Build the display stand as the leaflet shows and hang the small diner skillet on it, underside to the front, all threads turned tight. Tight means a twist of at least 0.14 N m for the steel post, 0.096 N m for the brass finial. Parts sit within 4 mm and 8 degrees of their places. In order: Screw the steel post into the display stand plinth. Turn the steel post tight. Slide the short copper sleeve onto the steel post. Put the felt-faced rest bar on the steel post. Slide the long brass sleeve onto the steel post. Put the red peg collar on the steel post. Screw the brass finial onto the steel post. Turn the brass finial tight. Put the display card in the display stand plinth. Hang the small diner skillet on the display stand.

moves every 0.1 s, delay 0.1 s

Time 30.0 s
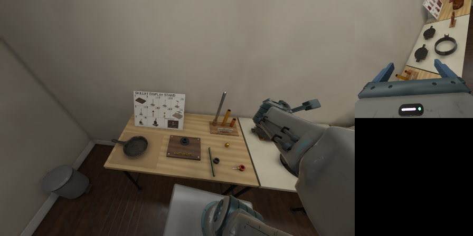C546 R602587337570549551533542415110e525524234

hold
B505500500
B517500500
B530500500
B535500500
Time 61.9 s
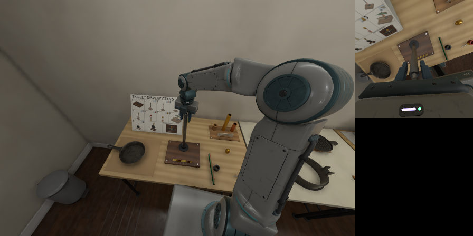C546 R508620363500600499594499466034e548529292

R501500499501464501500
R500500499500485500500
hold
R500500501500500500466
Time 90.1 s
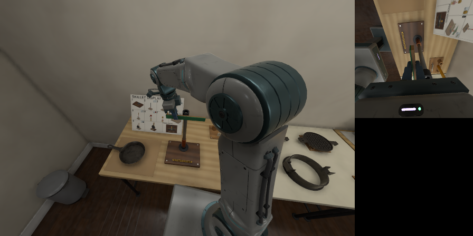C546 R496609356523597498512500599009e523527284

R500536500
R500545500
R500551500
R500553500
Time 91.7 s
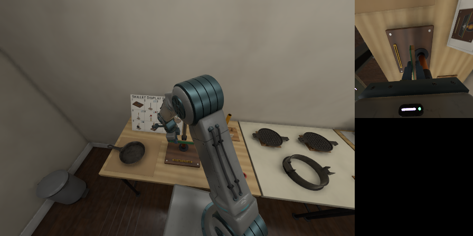C546 R495664356524597498512499599009e508542305

hold
hold
hold
hold
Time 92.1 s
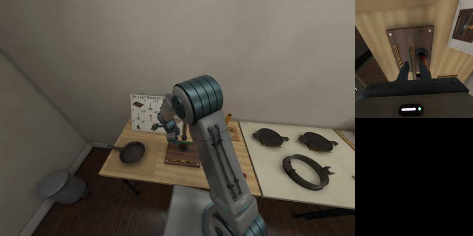C546 R495665356524597497512500599026e508543306

hold
R496488500
R492475500500500500529
R489461500501499501500
R489454499500497501500
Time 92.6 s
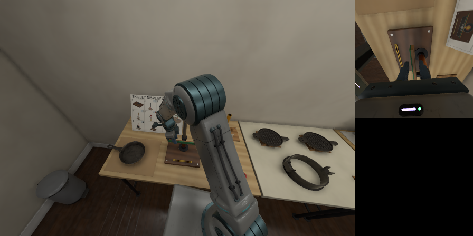C546 R493658356524597497512500599044e510539301

R491447497500495502500
R494443494500493503500
R496441493501492503500
R497441494500491503500
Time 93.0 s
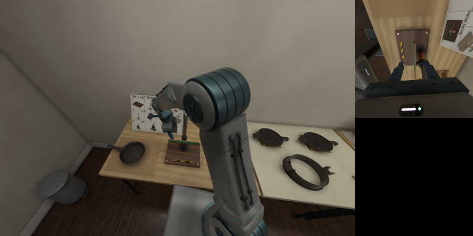C546 R490636354520598500504500600055e517531290

R498442495500490503500
R501442496501490503500
R509443499502487503500
R517447504502484502500
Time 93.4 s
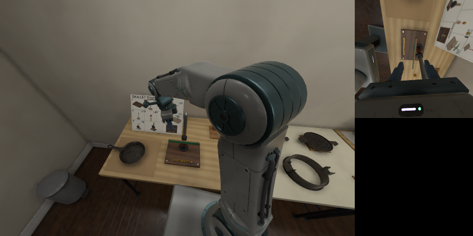C546 R490613352516599504490498600055e526525279

R531458512503481502500
R542472518505479502500
R550489522506479501500
R552503524505480499500
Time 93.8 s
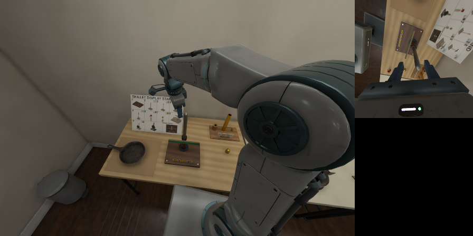C546 R503597357510599513464492593055e533523271

R551514525505482497500
R551520525505484496500
R550523524505486496500
R549525524504487496500
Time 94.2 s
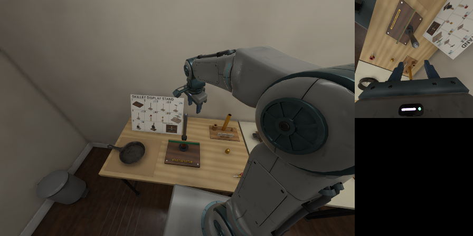C546 R524603367509597522442488580055e536523273

R548528524504487495500
R547529524504488494500
R547530523504489494500
R546530523504489495500
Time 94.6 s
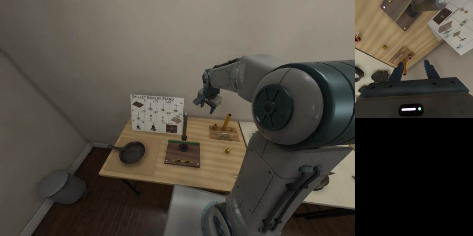C546 R543614377511595528428488568055e538525282

R545532523504489495500
R545532523504489494500
R544533523504489494500
R544533523504490494500
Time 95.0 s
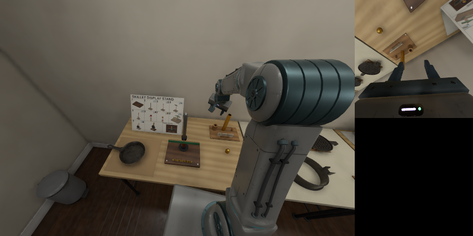C546 R561627387513593535417491556055e543529293

R544533523504490494500
R544533523505490494500
R544533522505490494500
R542531522504491495500
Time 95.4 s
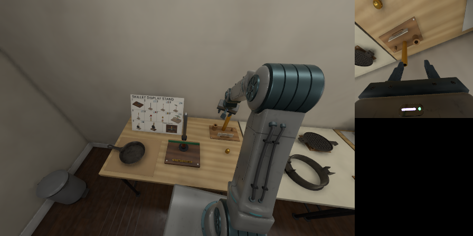C546 R579641396515589542410495543055e553537306

R534525519503492496500
R524519514503494497500
R512510507502497498500
hold
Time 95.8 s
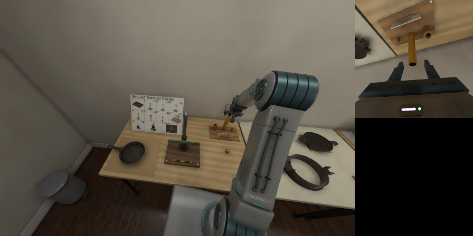C546 R592651403516587547406499533055e563543312

hold
hold
hold
R502511506500500500493
